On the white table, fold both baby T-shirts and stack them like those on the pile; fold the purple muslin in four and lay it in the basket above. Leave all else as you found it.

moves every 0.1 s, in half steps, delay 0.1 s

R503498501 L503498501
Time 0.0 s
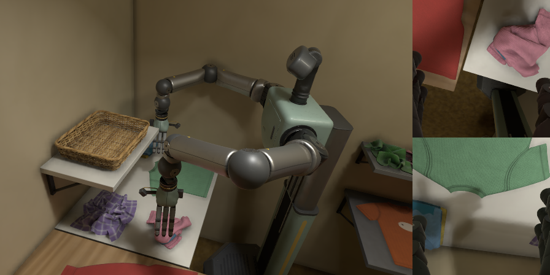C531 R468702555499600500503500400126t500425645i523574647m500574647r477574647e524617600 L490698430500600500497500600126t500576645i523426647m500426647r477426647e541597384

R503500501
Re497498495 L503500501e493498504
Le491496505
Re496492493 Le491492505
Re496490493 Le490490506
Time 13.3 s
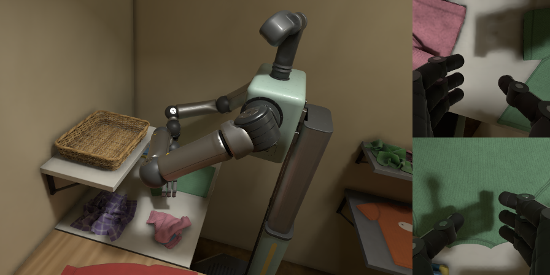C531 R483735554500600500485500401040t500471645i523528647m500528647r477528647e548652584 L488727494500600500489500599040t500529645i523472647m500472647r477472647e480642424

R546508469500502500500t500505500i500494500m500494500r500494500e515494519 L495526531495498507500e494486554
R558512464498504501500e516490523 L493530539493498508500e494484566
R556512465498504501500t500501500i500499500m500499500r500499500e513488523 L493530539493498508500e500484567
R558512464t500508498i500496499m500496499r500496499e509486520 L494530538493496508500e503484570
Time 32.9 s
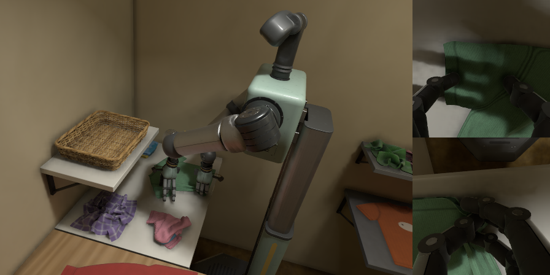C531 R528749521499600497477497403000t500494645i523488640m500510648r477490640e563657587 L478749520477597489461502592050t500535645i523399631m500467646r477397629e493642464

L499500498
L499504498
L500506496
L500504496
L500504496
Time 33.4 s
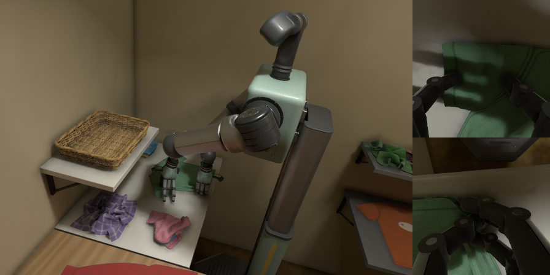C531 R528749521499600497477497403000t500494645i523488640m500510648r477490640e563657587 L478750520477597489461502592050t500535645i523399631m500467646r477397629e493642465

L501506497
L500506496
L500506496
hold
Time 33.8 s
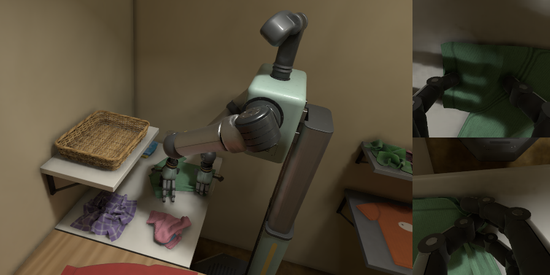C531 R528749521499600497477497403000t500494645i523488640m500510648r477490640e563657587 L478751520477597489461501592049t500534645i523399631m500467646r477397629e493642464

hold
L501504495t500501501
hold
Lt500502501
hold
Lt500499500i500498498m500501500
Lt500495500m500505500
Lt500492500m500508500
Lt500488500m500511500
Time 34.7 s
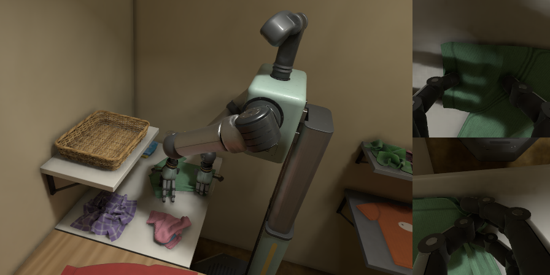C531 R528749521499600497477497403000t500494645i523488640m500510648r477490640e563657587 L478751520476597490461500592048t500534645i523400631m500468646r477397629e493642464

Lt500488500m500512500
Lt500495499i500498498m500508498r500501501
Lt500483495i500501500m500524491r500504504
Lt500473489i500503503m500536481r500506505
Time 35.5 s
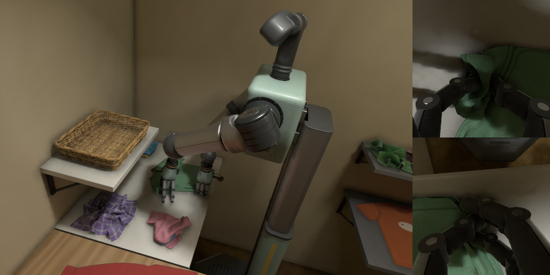C531 R528749521499600497477497403000t500494645i523488640m500510648r477490640e563657587 L478751520477597489461501592001t500514642i523407637m500495641r477403634e493642465

Lt500495499i500507504m500505499r500507505
Lt500497500i500506504m500502501
Lt500499500i500507504m500500501r500505503
Lt500500501i500504502m500498502r500501501
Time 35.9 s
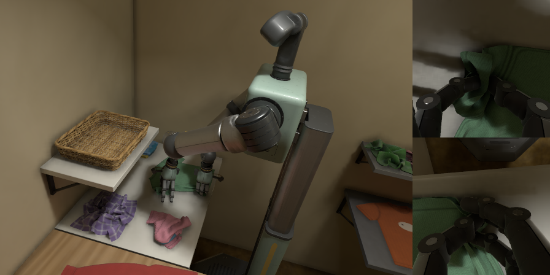C531 R528749521499600497477497403000t500494645i523488640m500510648r477490640e563657587 L478751520477597489462501592002t500513643i523414642m500493643r477411640e493642465

L501504495t500501501i500498499r500499499
Lt500502502i500494496m500497502r500496497
Li500492495r500494496
Li500492495r500496497
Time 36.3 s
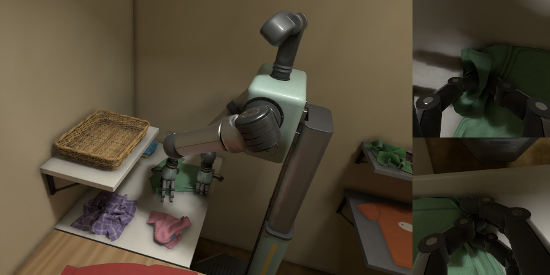C531 R528749521499600497477497403000t500494645i523488640m500510648r477490640e563657587 L478751520477597489461501592005t500513643i523415642m500491645r477411640e493642465

Li500492495m500498501r500496497
Li500493495r500495496
Lt500500501i500494496m500501500
Lt500492497i500498499m500514494r500499499
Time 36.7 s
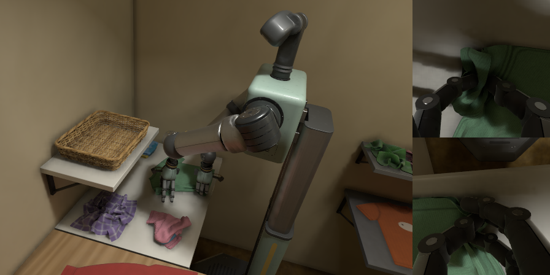C531 R528749521499600497477497403000t500494645i523488640m500510648r477490640e563657587 L478751520477597489461501592006t500513643i523406636m500489645r477406636e493642465

L501504495t500483492i500503502m500528485r500503502
L501502495t500476487i500504503m500535476r500507505
Li500505503r500507504
Li500507504r500507504
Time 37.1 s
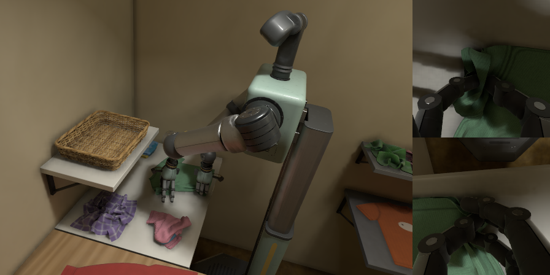C531 R528749521499600497477497403000t500494645i523488640m500510648r477490640e563657587 L478751520477597489461501592001t500512643i523406637m500492644r477406636e493642465

Lt500477487i500507504r500507504
L502504496i500507504r500507504
Li500507504r500507504
Li500507504r500507503
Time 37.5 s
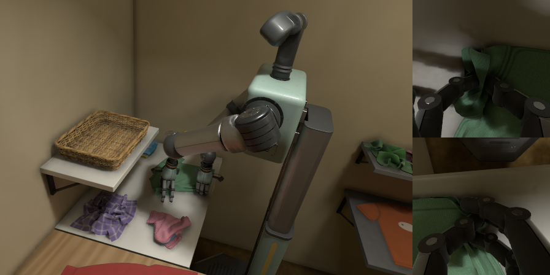C531 R528749521499600497477497403000t500494645i523488640m500510648r477490640e563657587 L478751520477597489461501592001t500511642i523414641m500492644r477415641e493642465

Li500506503r500505502
hold
hold
Re486494499 Lr500502501
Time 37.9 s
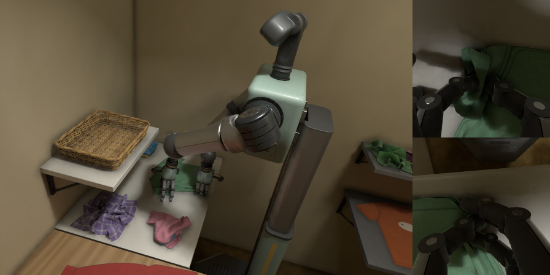C531 R528749521499600497477497403000t500494645i523488640m500510648r477490640e563657587 L478751520477597489461501592001t500511642i523421645m500492644r477420644e493642465

Re468482505 Li500501500
Re451470507
Re448468507
Re448466502
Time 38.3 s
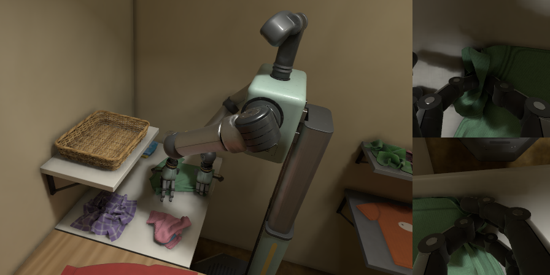C531 R529749521499600497477497403000t500494645i523488640m500510648r477490640e557654589 L478751520477597489462501592001t500511642i523422645m500492644r477421644e493642465

Re447464501
Re448464498
Re448466493
R500498496502502499500e457474490 L501494490501502502500
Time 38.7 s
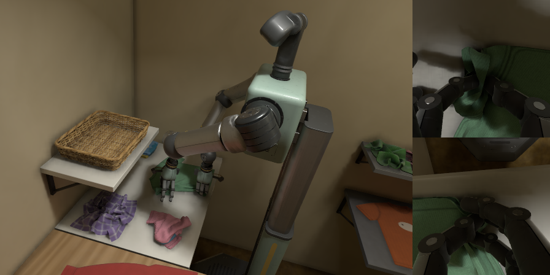C531 R529749521499600497477497403000t500494645i523488640m500510648r477490640e546646589 L478751520477597489462501592001t500511642i523422645m500492644r477421644e494642465

R498492489 L502482483501508502500
R497486483502500499500 L501472478499512503500
R498480480503500498500m500477490 L503466477499514503500t500482491i500501501m500528483r500502501
R498480480 L506466478501514502500t500488495i500504502m500520490r500504502
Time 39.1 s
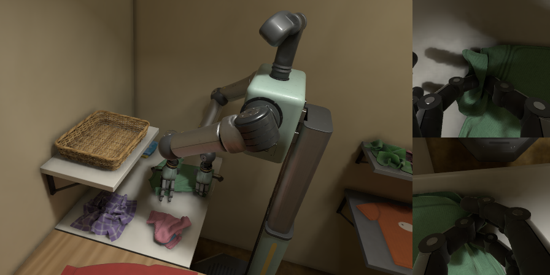C531 R528747519500600498476498403000t500495645i523488640m500511648r477490640e540643587 L478747517475596490467501595001t500511642i523422645m500492644r477422645e490641461

R498480480 L504466479501512502500t500491497i500503501m500515493r500503501
R499482482502500499500 L504468479499512503500i500501500r500501500
R497482483e473490481 L502470480499512503500i500499499r500499500
R499486487503500501500e474488483 L501478486499510503500t500490496i500498499m500516492r500498499
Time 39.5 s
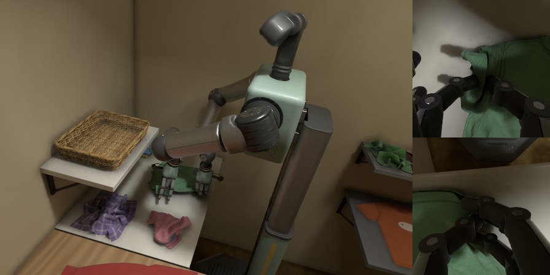C531 R528743515501600500476500403000t500495645i523488640m500511648r477490640e537643584 L479740513472596493477500597002t500512643i523425646m500492645r477425646e484638454

L502490492
R501498497 Lr500499500
Li500499500r500499500
hold
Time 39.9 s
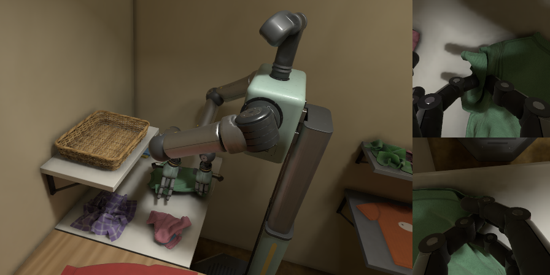C531 R527742514500600500476501403000t500495645i523488640m500511648r477490640e534641582 L479738512471596494480500598002t500512643i523424645m500492645r477423645e483637452

hold
hold
R502500496
hold
hold
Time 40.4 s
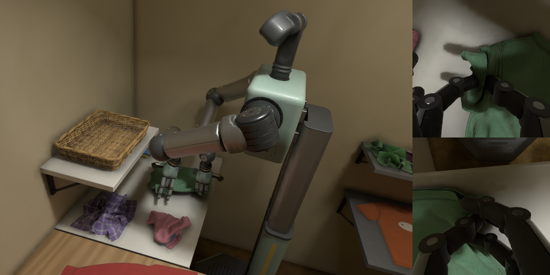C531 R527742514500600500476500403000t500495645i523488640m500511648r477490640e534641582 L479738512471596494480500598002t500512643i523423645m500492645r477423645e483637452

hold
Re489490497
Re472474491
Re461464488
R499498498e459460485
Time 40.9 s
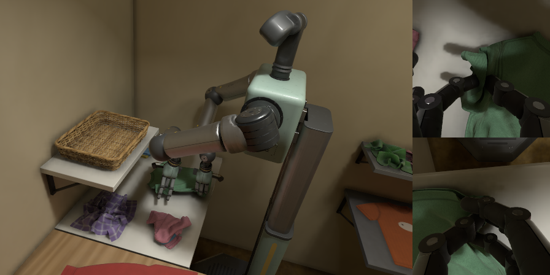C531 R528742514500600500476500403000t500495645i523488640m500511648r477490640e531639581 L479738512471596494480500598002t500512643i523423645m500492645r477423645e483637452

R500498496e461462481 L501498497
R497498483e469478474 L498496485501504502500
R497498471e480498473 L499496478501506502500
R498498473 L499496482501506502500
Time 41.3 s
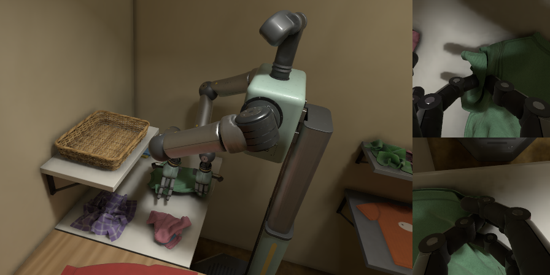C531 R527742513500600500476501403000t500495645i523488640m500511648r477490640e523632576 L479738511471596494481500598002t500512643i523423645m500492645r477423645e482637451

hold
L502498499500500500500
hold
hold
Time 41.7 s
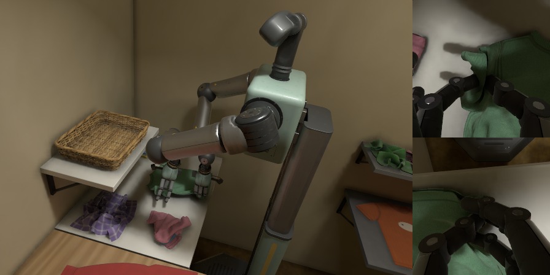C531 R526742510500600501476501403000t500495645i523488640m500511648r477490640e522633574 L478738509470595495483500599002t500512643i523423645m500492645r477423645e481637449

R502498499
hold
hold
R500498500
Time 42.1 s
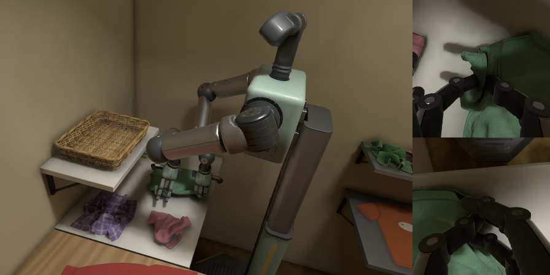C531 R527742510500600500476501403000t500495645i523488640m500511648r477490640e522633574 L478738509471595495483500599002t500512643i523423645m500492645r477423645e481637449

hold
hold
hold
R501498486500500504500 L499498491501504497500
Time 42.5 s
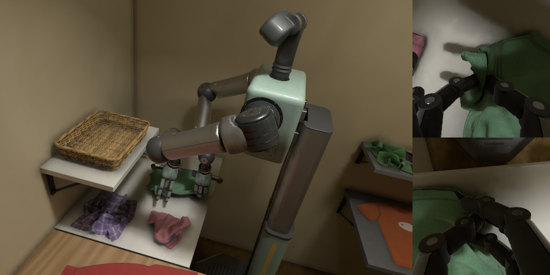C531 R526742510500600500476501403000t500495645i523488640m500511648r477490640e522633574 L478738509471595495483500599002t500512643i523423645m500492645r477423645e481637449

R497498471502500508500 L497496483502508496500
R497498463503500510500 L496494477502510496500
R495498464503500512500 L496494477501510495500
R496498465503498512500 L497496479501510495500
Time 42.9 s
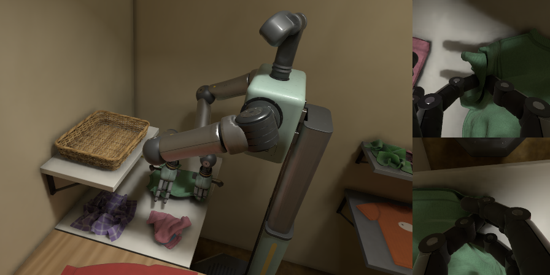C531 R525742504495600502476500403000t500495645i523488640m500511648r477490640e520635569 L477737506473596498489499599002t500512643i523423645m500492645r477423645e479636444

R499498466503498512500 L499496482501508495500
R497498467503500512500 L499496482501508495500
R497498467503500510500 L496494481501510495500
R497498467503500510500e491506457 L496494481504510495500
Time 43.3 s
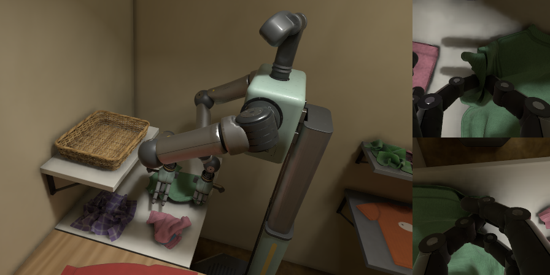C531 R524742497486599503477500403000t500495644i523488640m500511648r477490640e519638561 L477737502477597500495498600002t500512643i523423645m500492645r477423645e476634438

R497498467503500512500 L498496480504508495500
R497498467503500512500 L498496480501508495500
R498498469503500510500 L499496482501510495500
R498498480501500506500 L499496491
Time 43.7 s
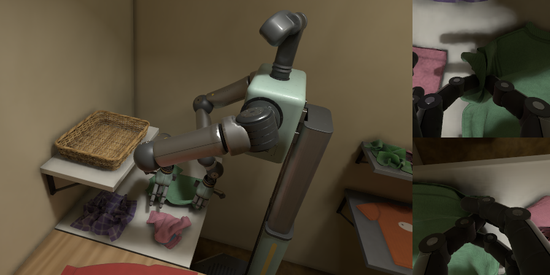C531 R523741490478597505476500403000t500495644i523488640m500511648r477489640e518640552 L476736498481598504502496600002t500512643i523423645m500492645r477423645e474632432

hold
L501498502
hold
hold
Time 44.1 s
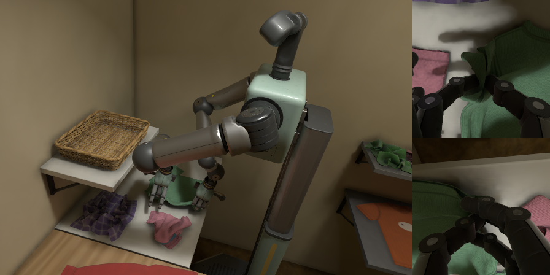C531 R523741489477597506477500403000t500495644i523488640m500511648r477489640e518641549 L476736497482598505503496600002t500512643i523423645m500492645r477423645e474631429

hold
R503500501
hold
hold
R503498501
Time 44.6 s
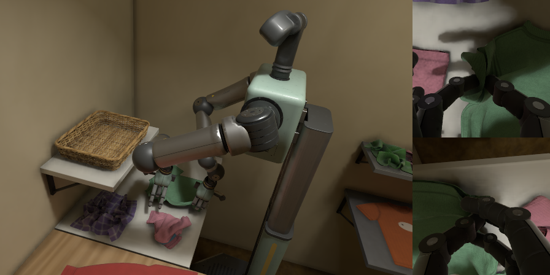C531 R523742489477597506477500403000t500495644i523488640m500511648r477489640e518641549 L476736497482598505503496600002t500512643i523423645m500492645r477423645e474631429

hold
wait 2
R505500504492498502500 L503498505492506502500
R505498509484498505500 L504498511487510505500
R504498511480498505500 L505498520483512507500
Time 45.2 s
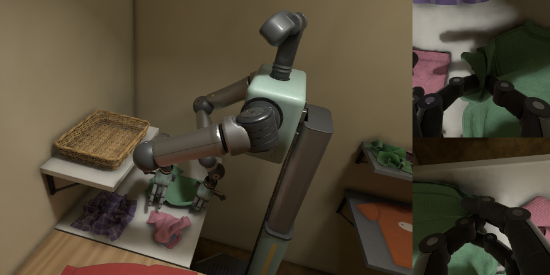C531 R523742489476597502477496403000t500495644i523488640m500511648r477489640e518641551 L476736497481598502506499600002t500512643i523423645m500492645r477423645e474631431

R504498511480498505500 L504498519483512507500
L504498511
R503496501
R502498496498500501500
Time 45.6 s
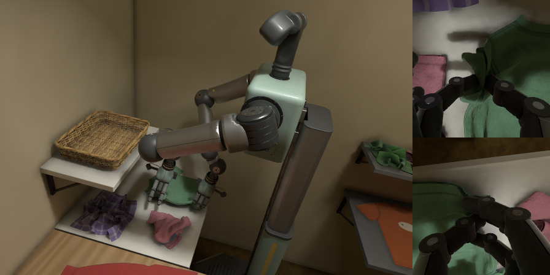C531 R523741491473596491479485403000t500495644i523488640m500511648r477489640e519637562 L476736501477597495512508599002t500512643i523423645m500492645r477423645e476631441

L501498495500500500500
hold
hold
R502498499e511512512
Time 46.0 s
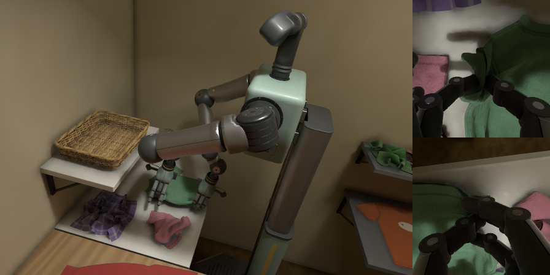C531 R523741490473596491478484404000t500495644i523488640m500511648r477489640e519637563 L476736500477597495512508599002t500512643i523423645m500492645r477423645e476631441

Re541538534
R504500500e567558549
R504500500500500500500e581562548
Re582558538
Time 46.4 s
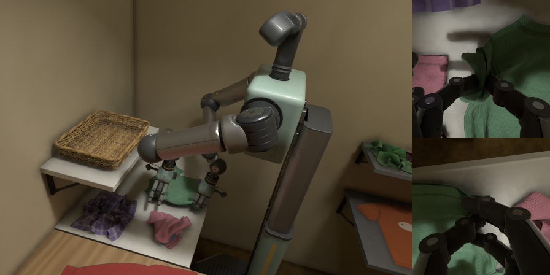C531 R523741490473596491478484404000t500495644i523488640m500511648r477489640e527645569 L476736500477597495512508599002t500512643i523423645m500492645r477423645e476631441

Re586556529
Re584550521
Re585544515
Re584540509
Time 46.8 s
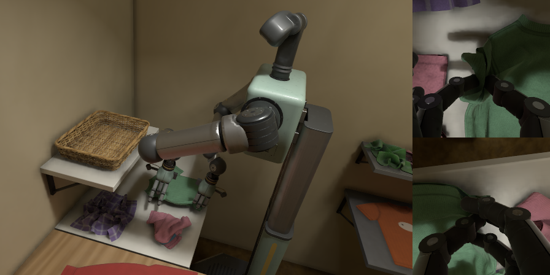C531 R523741490473596491478484404000t500495644i523488640m500511648r477489640e546657575 L476736500477597495512508599002t500512643i523423645m500492645r477423645e476631441

R504500500e578536503
Re576532500
Re575528494
Re568522490
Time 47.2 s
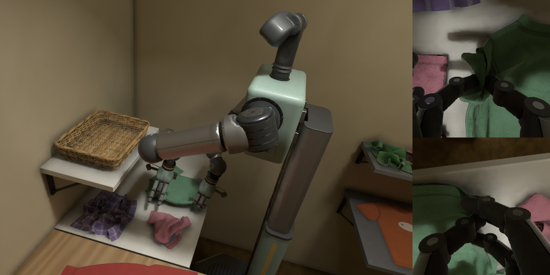C531 R524741491473596491478485404000t500495644i523488640m500511648r477489640e564665576 L476736500477597495512508599002t500512643i523423645m500492645r477423645e476631441

Re584526486
Re576522484
Re555514484
Re552512482
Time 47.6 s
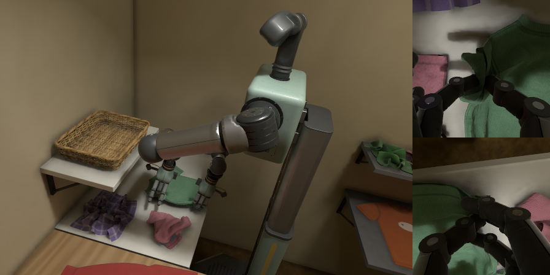C531 R523741491473596491478484404000t500495644i523488640m500511648r477489640e579670573 L476736500477597495512508599002t500512643i523423645m500492645r477423645e476631441

R501498497e546510480
Re545508478
Re536508479
R503500498501498502500
